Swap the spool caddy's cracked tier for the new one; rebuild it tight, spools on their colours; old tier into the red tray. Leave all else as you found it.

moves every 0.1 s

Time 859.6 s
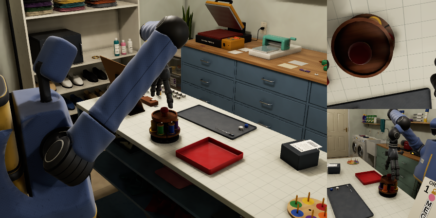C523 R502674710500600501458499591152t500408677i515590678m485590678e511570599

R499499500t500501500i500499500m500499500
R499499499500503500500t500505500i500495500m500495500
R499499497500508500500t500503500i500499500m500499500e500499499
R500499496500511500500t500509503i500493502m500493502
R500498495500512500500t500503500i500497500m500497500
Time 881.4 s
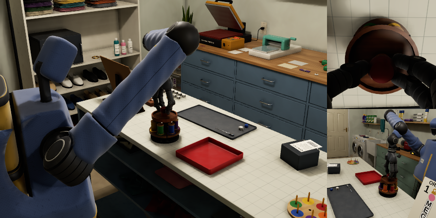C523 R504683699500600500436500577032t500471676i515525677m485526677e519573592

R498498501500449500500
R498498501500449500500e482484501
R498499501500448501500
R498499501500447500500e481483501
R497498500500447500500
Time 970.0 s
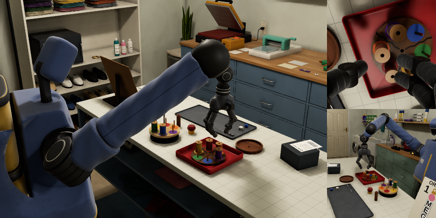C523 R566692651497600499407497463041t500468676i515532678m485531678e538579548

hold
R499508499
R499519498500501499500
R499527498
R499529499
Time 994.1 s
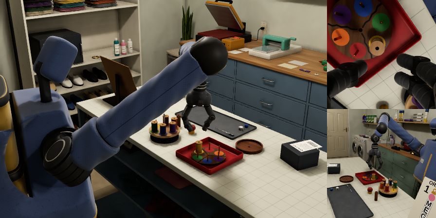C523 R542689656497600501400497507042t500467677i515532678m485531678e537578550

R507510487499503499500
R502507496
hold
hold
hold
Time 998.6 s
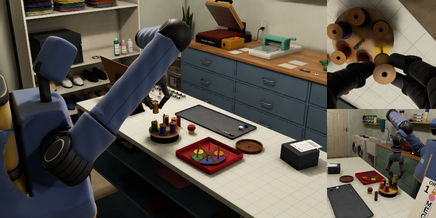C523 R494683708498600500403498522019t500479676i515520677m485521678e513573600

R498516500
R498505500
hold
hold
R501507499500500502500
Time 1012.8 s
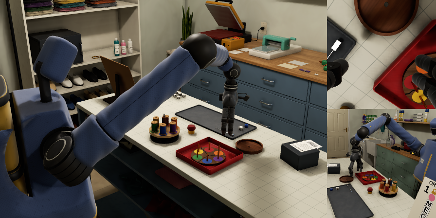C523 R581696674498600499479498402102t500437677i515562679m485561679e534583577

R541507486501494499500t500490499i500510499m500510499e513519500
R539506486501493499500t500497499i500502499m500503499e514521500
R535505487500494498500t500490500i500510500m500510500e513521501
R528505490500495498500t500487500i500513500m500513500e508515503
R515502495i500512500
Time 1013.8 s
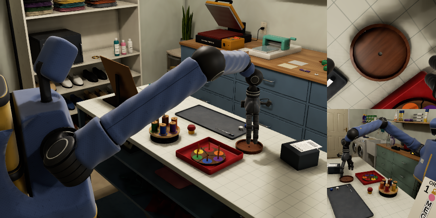C523 R603701667500600500490500400142t500417676i515581678m485581678e540591576

R499518501
R499525501
R498528501e513524499
R498526500e515528497
R499520500
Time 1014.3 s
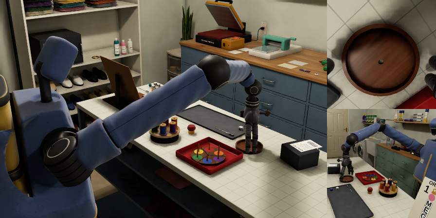C523 R603714667500600500490500400142t500417676i515581678m485581678e545600575

R499510500
R498502501
hold
Rt500506500i500496500m500496500
Rt500514500i500488500m500488500
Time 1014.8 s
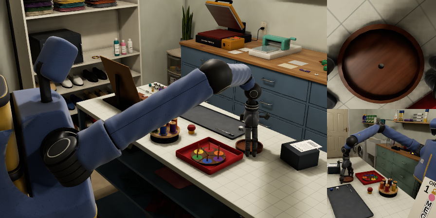C523 R603717667500600500490500400139t500418677i515580678m485580678e546603575

hold
Rt500509500i500491500m500496500
Rt500494500i500501500
Rt500502502i500495501m500494501
Rt500512503i500489502m500487502
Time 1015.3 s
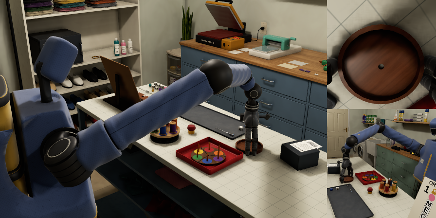C523 R603717667500600500490500400122t500425677i515570679m485570679e546603575

Rt500522502i500481501m500481501
hold
Rt500522501i500483500m500482500
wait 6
R498499501
hold
hold
hold
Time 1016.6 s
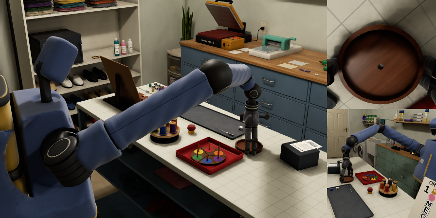C523 R603717668500600500490500400119t500427677i515568678m485568678e546603575

R499484500
R498470501
R491467503500501500500
R482474505500503500500
R468480510500505500500
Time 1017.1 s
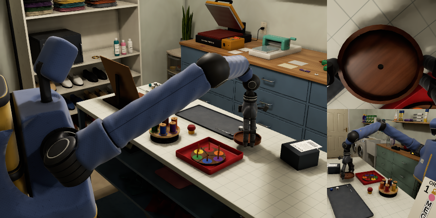C523 R600706669500600500488500401119t500427677i515568678m485568678e543596574

R455482515500507500500
R446483517500508500500
R442483519500509500500
R440482519500509501500e486481508
R439481520499509501500e482477512
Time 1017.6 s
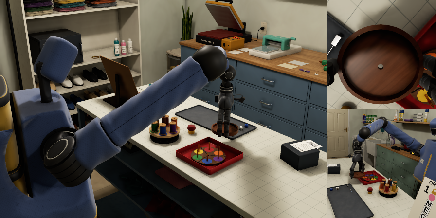C523 R572697677501600501473501404119t500427677i515568678m485568678e539588573

R439481519499509501500e486484512
R440482520500509501500e490491511
R441482520500510501500e482484514
R440482520500510500500e478480516
R439481520500509500500e482486516
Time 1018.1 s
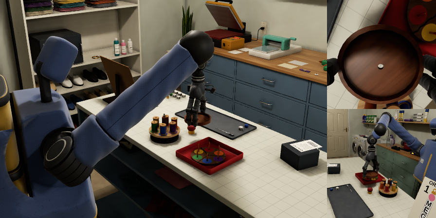C523 R540688688501600500456500410119t500427677i515568678m485568678e529577580

R439482519500509501500e486492517
R441483519500509501500e486494518
R443483519500509501500e476484519
R449485517500508501500e476483517
R460490513500506501500e485492514
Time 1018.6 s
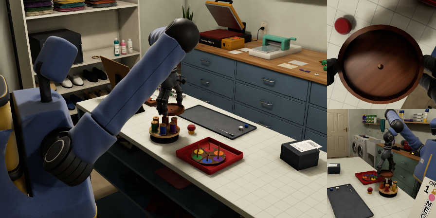C523 R510679697501600500442500418119t500427677i515568678m485568678e517569588

R475502508500503501500
R489510504500502501500
R496509501
hold
R498498500
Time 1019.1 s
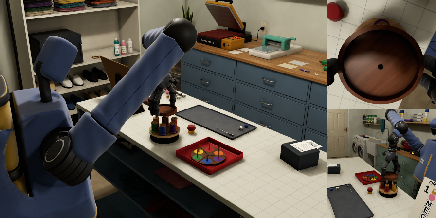C523 R503682699500600500439500421119t500427677i515568678m485568678e517571592

hold
R499499501
R500503500
R500507500
R500508500
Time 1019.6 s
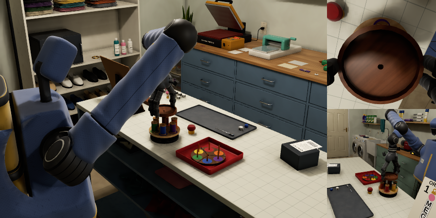C523 R503683699499600500439500421119t500427677i515568678m485568678e518572592

R499507500
R499506500
R499505500
R498503500
hold
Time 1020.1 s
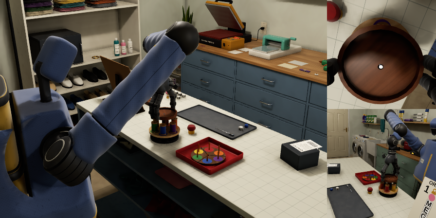C523 R503687699500600500439500421119t500427677i515568678m485568678e519574592

hold
hold
R499504501
R499509501t500516501i500487501m500487501
R499507500t500505501i500496501m500496501
Rt500499500i500501500m500501500
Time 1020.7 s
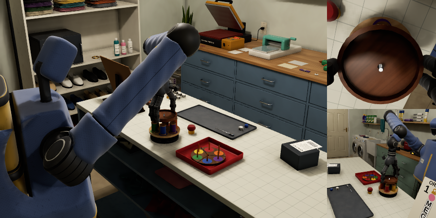C523 R503690699499600500439499421120t500426677i515568678m485568678e520575593

Rt500498500i500502500m500502500
Rt500497500i500503500m500503500
R499499501t500497500i500504500m500504500
Rt500492500i500511500m500511500
Rt500494500
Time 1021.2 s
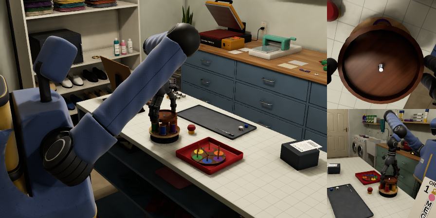C523 R503690699500600500439500421132t500420677i515575679m485575679e520575593

Rt500497500
hold
hold
hold
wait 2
R499485500
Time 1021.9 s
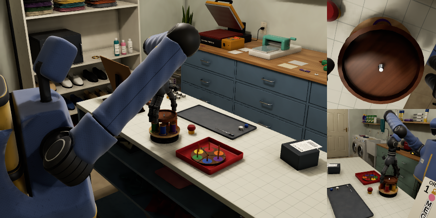C523 R503689699499600500439499421142t500417677i515581678m485581678e520575593

R499472500500499499500t500503500i500498500m500497500
R503472501500495499500t500506501i500497501m500497501
R507482503500490500500t500503500i500498500m500498500
R513493506500485500500t500503500i500496500m500496500
R516501506499481500500t500506499i500493499m500493499e492496506
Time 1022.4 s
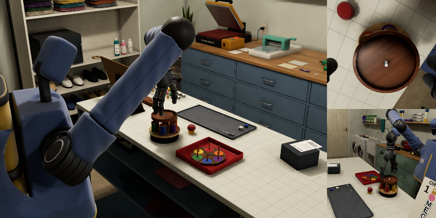C523 R508680701500600500454500411131t500422677i515576679m485576679e515569591

R517504506499480500500t500502500i500500499m500501500e493497506
R516504506500480500500t500506501i500496501m500496501e495499505
R517504506501480500500t500503500i500494500m500493500e497500505
R517505506501479500500t500509499i500489499m500490499
R517505506500479500500t500508499i500490499m500491499
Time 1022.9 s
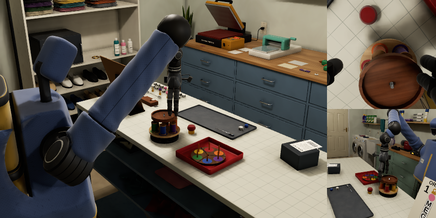C523 R518683704499600500491500400112t500432677i515566678m485566678e512568594

R517505505500480500500t500507500i500489500m500489500
R517505506500480499500t500505500i500489500m500488500
R517505506501480499500t500506500m500488500
R516505506501480500500t500507500i500495500m500490500
R517505505500480500500t500508500i500492500m500493500
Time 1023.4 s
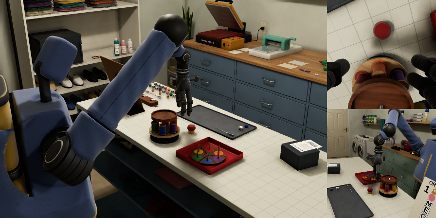C523 R527686707499600500529500404088t500441677i515553678m485550678e510568598

R517506506500480500500t500508500i500489500m500495500
R516509506501480500500t500509500i500488500m500492500
R517516505501480499500t500511500i500490500m500490500
R516522505500482499500t500512500i500495500m500495500
R510525504500487500500t500510500i500496500m500495500
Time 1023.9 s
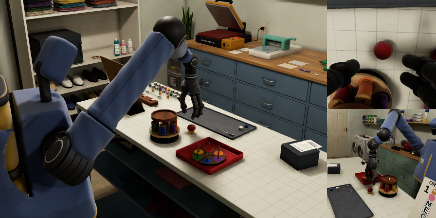C523 R537695710500600499561500421060t500457677i515540678m485540678e508571603

R504525502500494500500t500505500i500497500
R501515500501498499500t500503499i500497499m500496499
R499504500t500509498i500492499m500492499
Rt500501500i500500501m500499500
Ri500502501
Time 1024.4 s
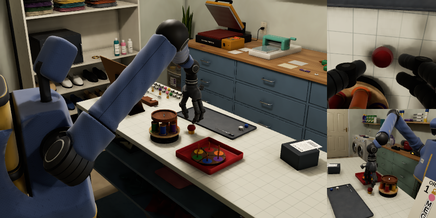C523 R537700710500600500564500423048t500464676i515535678m485535678e511574605

R499501500
R499509500i500501500
R499517500e511516505
R499525500e518524505
R499528500e517524506
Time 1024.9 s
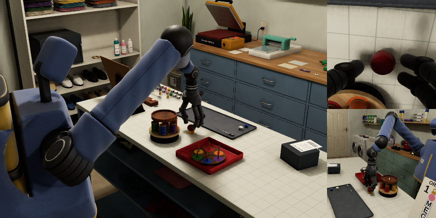C523 R537709710500600500564500423052t500462677i515537678m485536678e515579606

R499526499500500500500
R498520500
R498511500
hold
hold
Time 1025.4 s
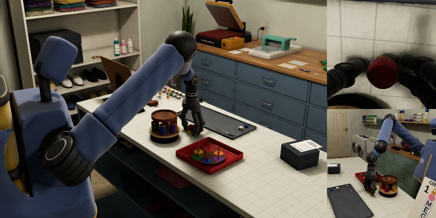C523 R537717710500600500564500423052t500462677i515537678m485536678e518585607

Rt500504500i500496500m500496500
Rt500512500i500488500m500488500
Rt500512500i500488500m500488500
Rt500512500i500488500m500488500
Rt500505499i500496499m500496499
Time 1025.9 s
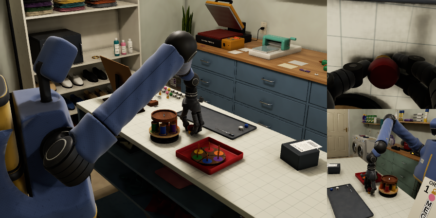C523 R537717710500600500564500423025t500475677i515524678m485523678e518585607

Rt500516494i500488496m500489496
Rt500525488i500480492m500482492
Rt500526487i500477491m500480492
Rt500521491i500479492m500483494
Rt500516494i500482494m500487496
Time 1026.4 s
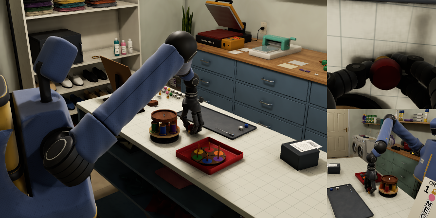C523 R537717710500600500564500423018t500480674i515522677m485520676e518585607

hold
Rt500517493i500483494
hold
R499496500
R499484500
R499470500
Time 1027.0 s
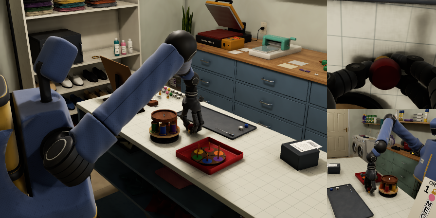C523 R537715710500600500564500423019t500479675i515522677m485519676e518583606

R499456500
R499449500t500521492i500481493m500485495
R497448500499498500500t500523490i500478492m500482494
R492451499499494500500t500526488i500476490m500480492
R481459496500485500500
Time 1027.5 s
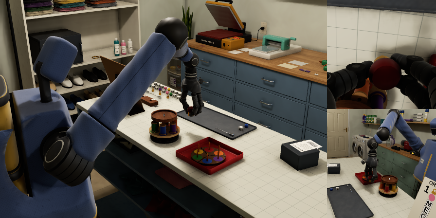C523 R536690710500600500567500425018t500480675i515522677m485519677e509570602

R471469492500476500500
R464480489499469500500
R460487488499465501500
R458491488500464501500
R459492488500464501500
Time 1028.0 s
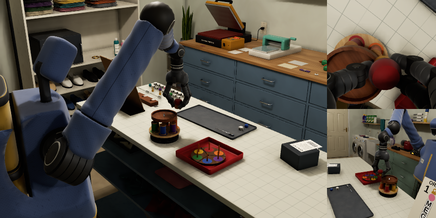C523 R517679704500600500596500473018t500480675i515522677m485519677e497556595

R462494489500467501500
R467497490499472501500
R478505493499481500500
R488511497500490500500
R495509500500496501500
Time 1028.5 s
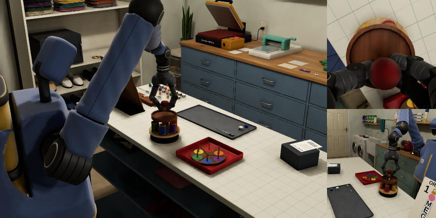C523 R503681699501600500599499517018t500480675i515522677m485519677e489550592

hold
hold
hold
hold
R499503498
